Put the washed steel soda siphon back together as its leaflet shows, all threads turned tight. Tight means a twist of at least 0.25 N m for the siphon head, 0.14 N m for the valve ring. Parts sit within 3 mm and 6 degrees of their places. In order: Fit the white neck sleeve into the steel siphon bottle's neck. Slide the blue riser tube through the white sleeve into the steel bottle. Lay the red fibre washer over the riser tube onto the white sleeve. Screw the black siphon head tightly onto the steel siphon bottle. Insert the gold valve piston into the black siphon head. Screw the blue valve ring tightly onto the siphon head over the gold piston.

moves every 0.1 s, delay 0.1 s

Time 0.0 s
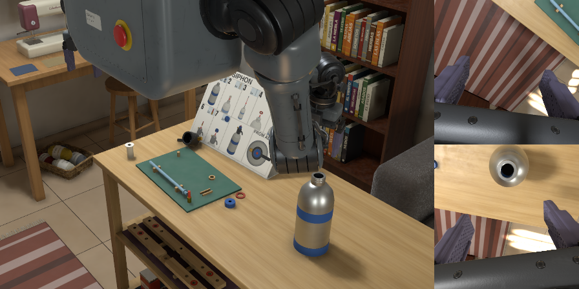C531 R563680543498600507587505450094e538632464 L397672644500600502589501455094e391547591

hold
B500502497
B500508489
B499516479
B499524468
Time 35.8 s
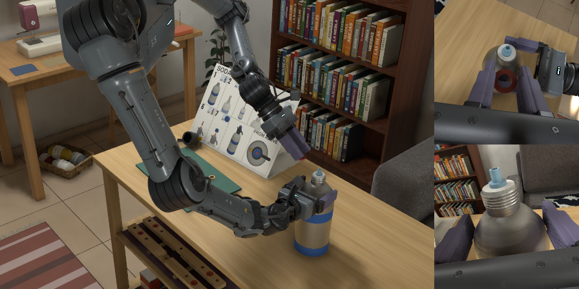C531 R571718555566507575575500434091e482657470 L559695559560569459443500418032e511632668

hold
L508501495
L517501489
L524500483
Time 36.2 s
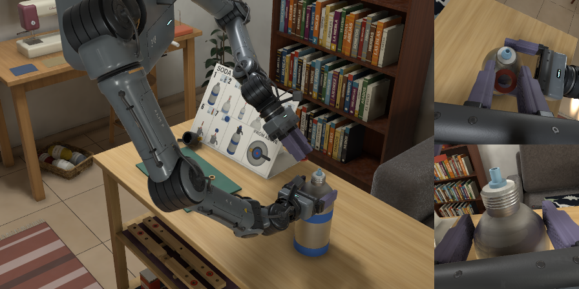C531 R571718555566507575575500434091e482657470 L562695558560569459443500418032e512632667

L526501482
L520506487
L511511493
L503513498
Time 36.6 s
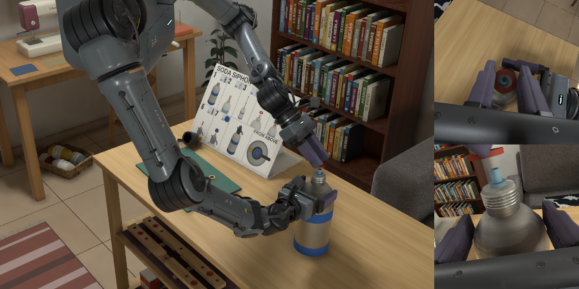C531 R571718555566507575575500434091e482657470 L571697552560569459443500418032e517635660

L500512500
L500511500
L500510499
L500506500
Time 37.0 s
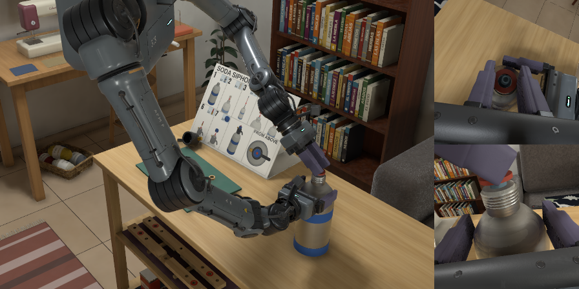C531 R571718555566507575575500434091e482657470 L572702551560569459443500418032e517637658

hold
hold
L500500500500500500515
hold
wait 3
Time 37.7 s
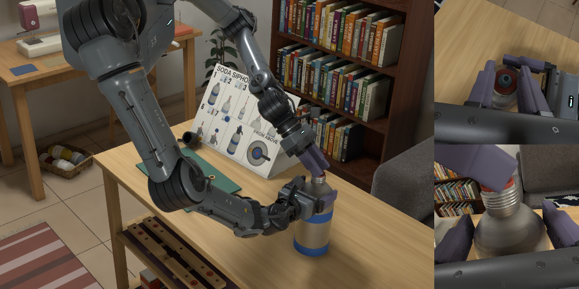C531 R571718555566507575575500434091e482657470 L572703551560569459443500418036e517637657

hold
L498495502
L494486506
L491483514499496502500
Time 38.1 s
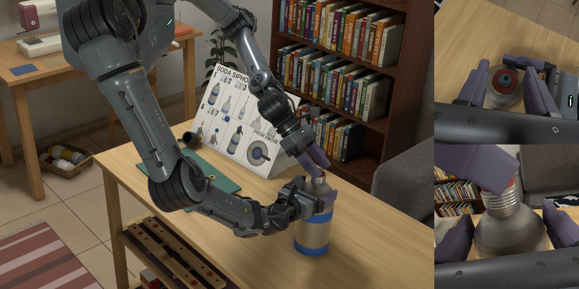C531 R571718555566507575575500434091e482657470 L571703552560569459443500418047e517637658

L489488524497490506500
L487495535494482510526
L485501546491475514500
L482506550490471516500
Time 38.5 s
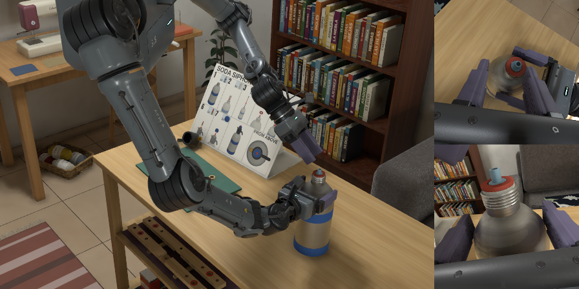C531 R571718555566507575575500434091e482657470 L566697562560572464457491410047e512634666

L482509551489469515500
L481511550489468515500
L481513550489468515500
L480514550490467514500
